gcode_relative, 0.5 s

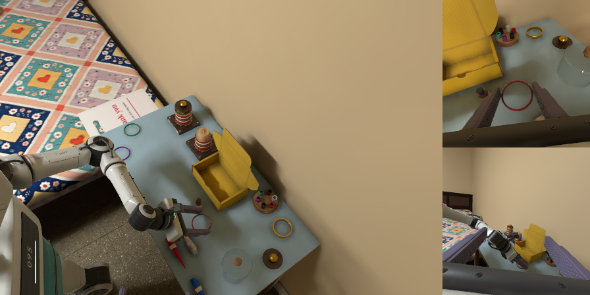R 394 -165 1126, 36 93 -7, 93 -36 0, 128. L 580 86 823, 71 3 -70, 4 -100 0, 71. Base. Camera 438 -319 1871, 24 53 -81, 94 -32 7

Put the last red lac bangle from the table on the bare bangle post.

T2 G91 G1 X12.6 Y91.4 Z52.8 A-0.2 B0.0 C-0.6 S67.1
